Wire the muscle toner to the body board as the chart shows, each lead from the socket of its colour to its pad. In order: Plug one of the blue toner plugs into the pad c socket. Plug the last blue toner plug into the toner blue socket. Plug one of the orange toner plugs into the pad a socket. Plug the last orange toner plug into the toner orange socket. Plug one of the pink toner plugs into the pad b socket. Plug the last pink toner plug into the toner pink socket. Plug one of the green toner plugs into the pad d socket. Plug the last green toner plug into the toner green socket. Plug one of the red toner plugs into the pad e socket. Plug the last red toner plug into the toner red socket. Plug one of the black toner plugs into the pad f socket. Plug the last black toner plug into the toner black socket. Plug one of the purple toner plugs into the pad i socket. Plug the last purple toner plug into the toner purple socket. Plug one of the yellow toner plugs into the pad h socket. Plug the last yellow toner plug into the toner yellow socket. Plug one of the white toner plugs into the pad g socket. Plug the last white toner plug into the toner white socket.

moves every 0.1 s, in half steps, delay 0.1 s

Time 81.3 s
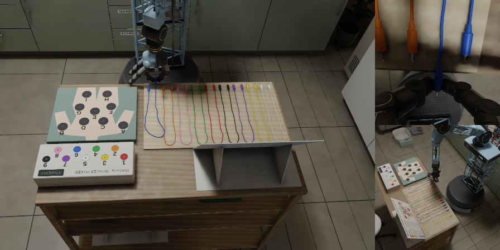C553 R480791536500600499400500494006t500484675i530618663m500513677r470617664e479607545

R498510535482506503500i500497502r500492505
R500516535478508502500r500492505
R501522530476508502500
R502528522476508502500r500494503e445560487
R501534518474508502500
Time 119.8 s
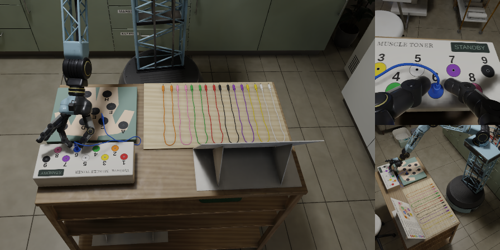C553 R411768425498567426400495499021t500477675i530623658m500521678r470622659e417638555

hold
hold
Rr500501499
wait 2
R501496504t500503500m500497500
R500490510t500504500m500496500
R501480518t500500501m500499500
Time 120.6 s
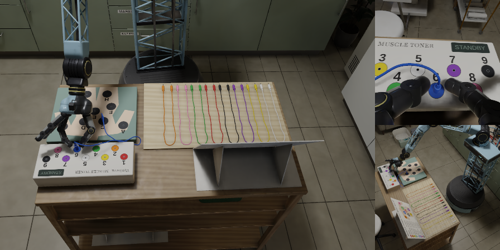C553 R411767426498567426400496499017t500479675i530625657m500519678r470625657e417636556

R506470525t500503499i500498502m500495498r500497502
R514460534t500501500i500500499m500499500r500501500
R523454541502498502500i500499500m500498500r500501500
R532456547504498501500t500504499i500498501m500496499r500498502
R545462553506500499500t500507498i500497503m500490497r500493506
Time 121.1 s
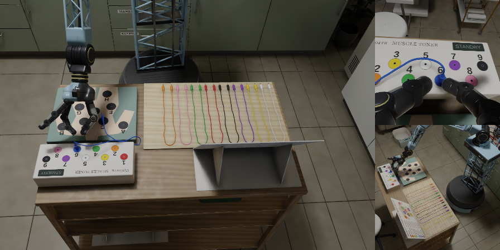C553 R416757436498568426400495498012t500481675i530619662m500516677r470625657e420620559

R558476559510500500500t500499500i500505495m500501500r500499500
R567488562514498500500t500501500i500506495m500499500r500504496
R574498567518498501500t500497501i500506494m500506502r500510491
R576506571522500500500i500503497m500503502
R581510572524500500500
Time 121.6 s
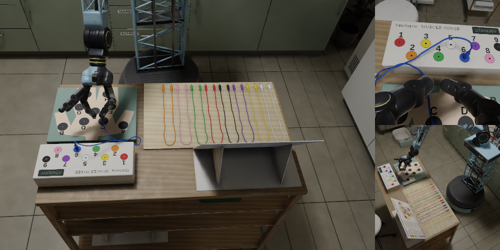C553 R434754453498577436400495497010t500482675i530622659m500515677r470621660e436602558

R581512572526498500500t500499501i500504496r500505496
R579512572527498502500i500505496
R578512570529500501500r500502498
R582512570529500501500
R581512572528498499500i500501499
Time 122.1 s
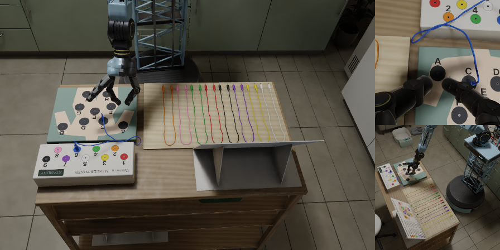C553 R456758473499589455400496496012t500481676i530625657m500516678r470625656e458592556

R578512570528498499500
R579512572531500501500
R580512570531500501500
R580512570529498501500e573494500
R574516567528498499500e564502498
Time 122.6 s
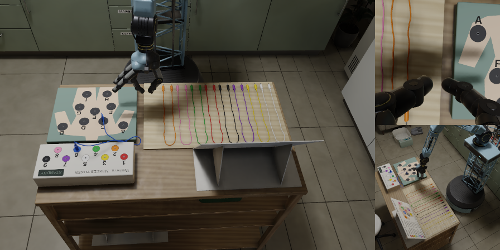C553 R477761493499598479400498494012t500481676i530625657m500516678r470625656e479588555

R571522563528500499500e560510494
R566532558524500500500e551520488
R559540553518500501500e544528485
R548548545514500500500e538534482
R541552538e531538481
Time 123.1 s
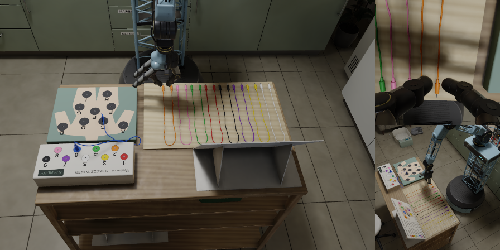C553 R494770508500600498400500494012t500481676i530625657m500516678r470625656e493594552

R531548527504500499500
R522540523
R514528514
R510518511
R505508505
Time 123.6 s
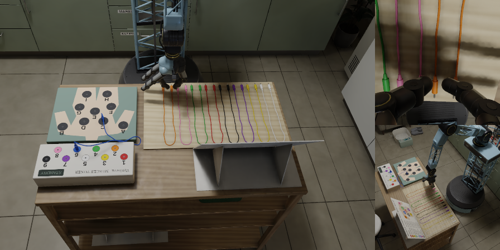C553 R500780513500600500400500494012t500481676i530625657m500516678r470625656e497600549

hold
hold
R500508500500498500500t500502500m500498500
R500518502m500498499r500499501
R498526500t500504499i500498502m500493498r500497503
R498530500t500503500i500500499m500497500r500499500
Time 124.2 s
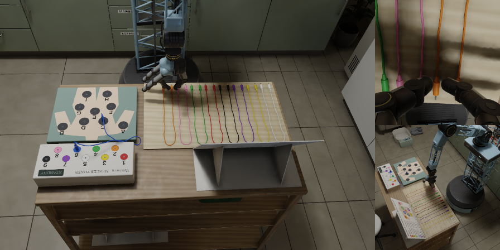C553 R500783514500600500400500493009t500482676i530625657m500515678r470625657e497604547

R498526500t500502499i500499501m500497499r500499501
R495518505t500501500i500500499m500501501r500501499
R492508515i500504497r500504496
R490502524i500503497r500503497
R491500530
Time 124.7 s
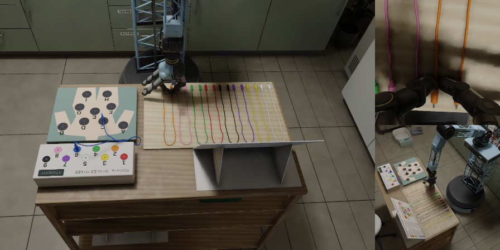C553 R499788515500600500400500493004t500485675i530622660m500512678r470623659e497607546

R492502536i500501499r500504497
R496502537
R496500539r500502498
R498500537t500500501
R497502533
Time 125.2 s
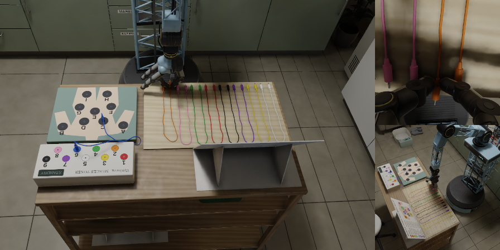C553 R497788526500600499400500493005t500485676i530625657m500513678r470625657e496605547

R498502525
R499502518t500498501m500501500
R500502510t500494501m500505500
Rt500490500m500509499
Rt500489500m500507499
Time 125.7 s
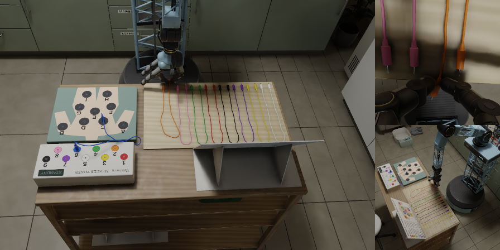C553 R497788530500600499400500493006t500485676i530625657m500515678r470625657e496604547

Rt500489500m500504500
hold
Rt500494501
Rm500499500
hold
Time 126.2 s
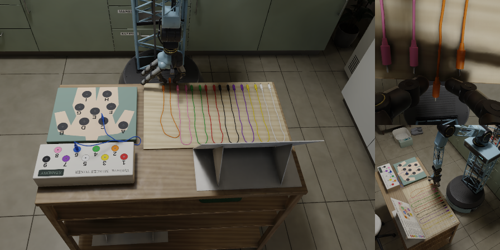C553 R497788531500600499400500493023t500475675i530625657m500521678r470625657e496604547

Rt500498501
Rt500499501
Rt500497501m500502500
R499500506
R498502512
R499502520
R498504525t500499500
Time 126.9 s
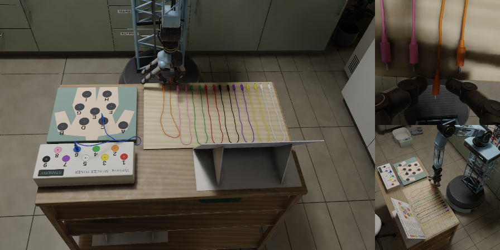C553 R497788533500600499400500493026t500473676i530625657m500522678r470625657e495604547

R497508519
R500510510t500502500
R501510504t500503500
R500508502
hold
